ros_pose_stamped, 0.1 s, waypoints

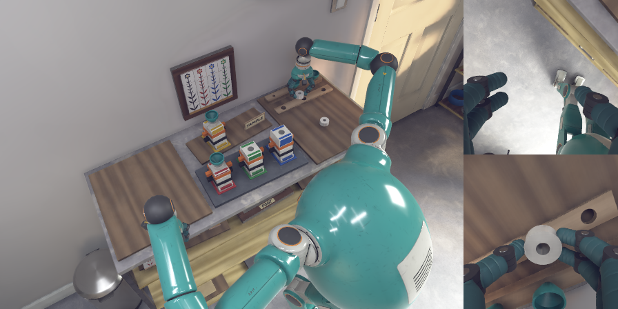R 485 -455 90, 1 0 -100, 73 68 0, 30, tips 0 -23 145, 12 24 146, -12 24 146. L 338 416 181, 0 0 -100, 28 -96 0, 70, tips 0 45 145, 12 -43 147, -12 -43 147. Base. Camera -110 589 1117, 46 -45 -77, -76 -64 -8
right_pose: {position: {x: 0.4849, y: -0.4550, z: 0.0899}, orientation: {x: 0.400, y: 0.917, z: 0.000, w: 0.003}}
right_gripper: {position: 0.0298}
right_thumb: {thumb_x: 0.0000, thumb_y: -0.0230, thumb_z: 0.1450}
right_index: {index_x: 0.0115, index_y: 0.0237, index_z: 0.1463}
right_middle: {middle_x: -0.0115, middle_y: 0.0240, middle_z: 0.1462}
left_pose: {position: {x: 0.3384, y: 0.4159, z: 0.1809}, orientation: {x: -0.990, y: -0.144, z: -0.001, w: 0.001}}
left_gripper: {position: 0.0704}
left_thumb: {thumb_x: 0.0000, thumb_y: 0.0447, thumb_z: 0.1450}
left_index: {index_x: 0.0115, index_y: -0.0429, index_z: 0.1468}
left_middle: {middle_x: -0.0115, middle_y: -0.0428, middle_z: 0.1465}
base: {forward: 0.0000, left: 0.0000, turn_left: 0.000}

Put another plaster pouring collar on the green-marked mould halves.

right_pose: {position: {x: 0.4795, y: -0.4041, z: 0.1088}, orientation: {x: 0.400, y: 0.917, z: 0.001, w: 0.001}}
right_gripper: {position: 0.0155}
right_thumb: {thumb_x: 0.0000, thumb_y: -0.0086, thumb_z: 0.1400}
right_index: {index_x: 0.0115, index_y: 0.0109, index_z: 0.1425}
right_middle: {middle_x: -0.0115, middle_y: 0.0124, middle_z: 0.1425}
left_pose: {position: {x: 0.3383, y: 0.4160, z: 0.1811}, orientation: {x: -0.989, y: -0.148, z: -0.002, w: 0.001}}
left_gripper: {position: 0.0715}
left_thumb: {thumb_x: 0.0000, thumb_y: 0.0456, thumb_z: 0.1450}
left_middle: {middle_x: -0.0115, middle_y: -0.0431, middle_z: 0.1466}
base: {forward: -0.0002, left: 0.0003, turn_left: 0.000}
